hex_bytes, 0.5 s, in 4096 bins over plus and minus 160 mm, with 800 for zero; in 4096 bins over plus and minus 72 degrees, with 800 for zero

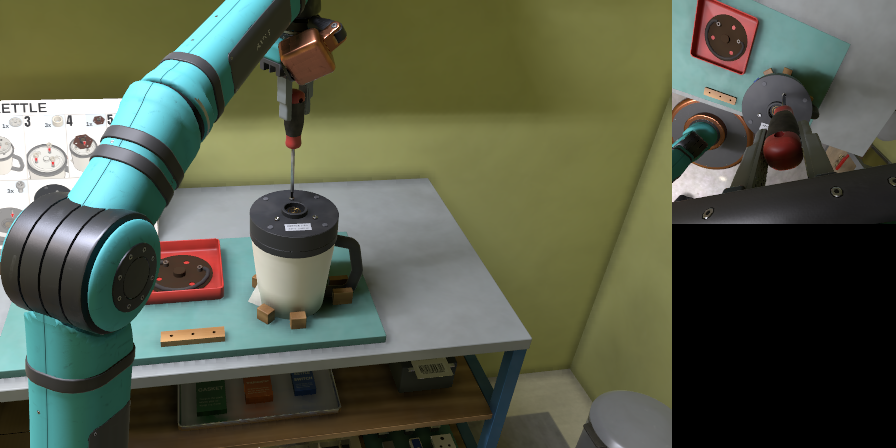R -39 422 993, 0 100 0, 70 0 71, 31. Base. Camera 811, 4 54 84, 100 -7 0

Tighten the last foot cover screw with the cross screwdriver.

8037F57877F98037DBCD9800800800
